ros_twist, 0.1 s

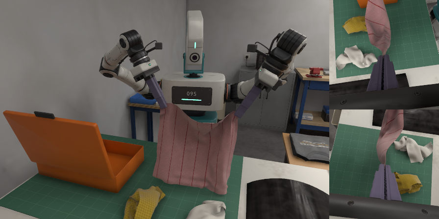R 499 -73 342, 7 46 -88, 99 -15 0, 2. L 541 193 341, -8 -46 -88, -99 15 1, 2. Base. Camera 1317 96 629, -92 -19 -34, -19 98 -1

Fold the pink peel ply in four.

right_twist: {linear: {x: 0.027, y: -0.012, z: -0.025}, angular: {x: 0.00, y: 0.00, z: 0.00}}
right_gripper: {position: 0.000}
left_twist: {linear: {x: 0.019, y: 0.014, z: -0.003}, angular: {x: 0.00, y: 0.00, z: 0.00}}
left_gripper: {position: 0.000}
cmd_vel: {linear: {x: 0.000, y: 0.000}, angular: {z: 0.00}}
